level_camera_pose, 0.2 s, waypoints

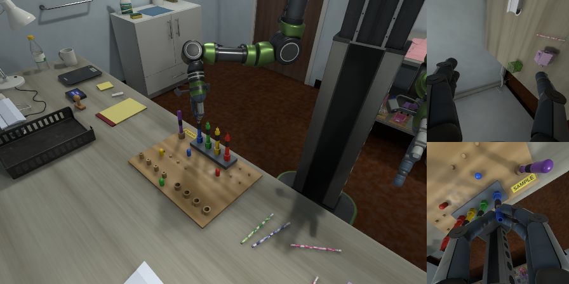R -62 606 875, -1 100 4, -29 -5 96, 7, tips 0 -12 146, 12 12 146, -12 12 147. L 366 369 352, -52 51 -69, 31 86 41, 126, tips 0 75 145, 12 -74 147, -12 -74 147. Base. Camera 775, 0 65 76, 100 1 0
R485651469499600504471495596007t500500500i500500500m500500500 L591592338448551431531586541126t500500500i500500500m500500500 B500500500

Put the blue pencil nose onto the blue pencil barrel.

R485653469499600504471495596000t500507497i500494498m500494498
